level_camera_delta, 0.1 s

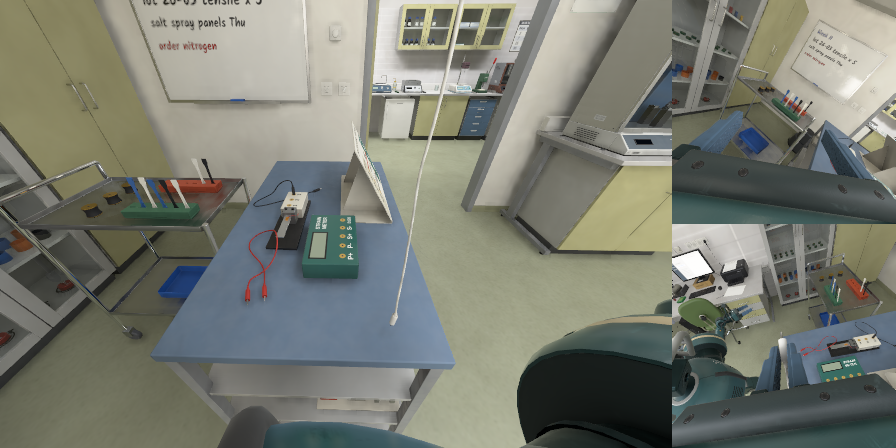R 66 -137 288, -82 58 3, 4 1 100, 11. L -530 243 49, -42 7 91, 85 -31 42, 110. Base. Head -18 36. Camera 484, 0 59 81, 100 0 0

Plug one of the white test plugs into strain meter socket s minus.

R500500500500500500490 B500500500 E500500
